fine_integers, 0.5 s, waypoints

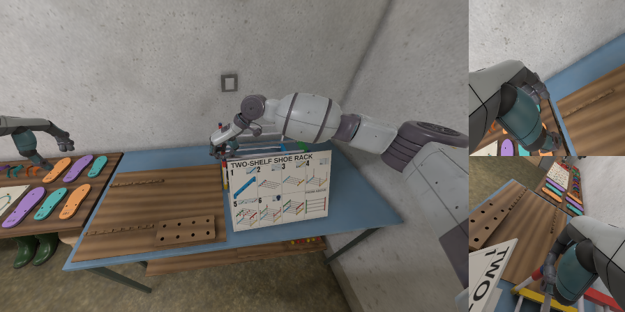R 667 -24 211, 1 1 -100, 8 100 1, 0, tips 24 49 132, 28 63 133, 9 54 86. L 616 511 335, -3 -2 -100, -100 -1 3, 70, tips 21 -13 153, 30 -103 154, 6 -103 155. Base. Head -7 43. Camera 171 -10 690, 72 -9 -69, -12 -99 0
66708,-2402,21133,1291,31324,83,0,2394,4894,13152,2832,6328,13288,885,5443,8552,61606,51080,33522,22097,-21857,-36,7023,2138,-1258,15307,3018,-10297,15432,581,-10346,15464,0,0,0,-1207,7591

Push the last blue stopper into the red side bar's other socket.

66791,-2580,19606,1284,31350,2,27,2795,7067,11894,3220,4453,12049,887,5501,7953,61791,51059,33503,22093,-21853,-47,7003,2173,-1268,15305,3021,-10311,15431,575,-10334,15457,7,6,3,-1200,7592
